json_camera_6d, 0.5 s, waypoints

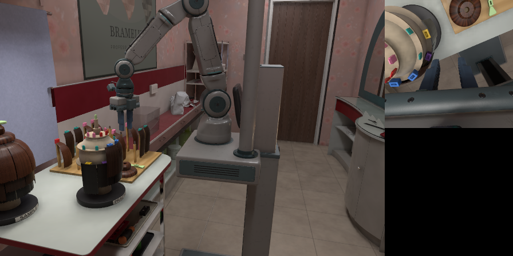R -261 -5 1111, -4 96 27, 57 -20 80, 29. Base. Camera 1355, 2 -96 -27
{"arm": {"position": [-0.261, -0.005, 1.111], "rotation": [-0.823, -0.187, 0.536, 0.566, -0.204, 0.799], "gripper": 0.029}, "base": [0.000, 0.000, 0.000]}

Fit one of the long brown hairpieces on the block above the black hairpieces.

{"arm": {"position": [-0.259, -0.021, 1.301], "rotation": [-0.924, -0.179, 0.339, 0.375, -0.238, 0.896], "gripper": 0.029}, "base": [0.000, 0.000, 0.000]}
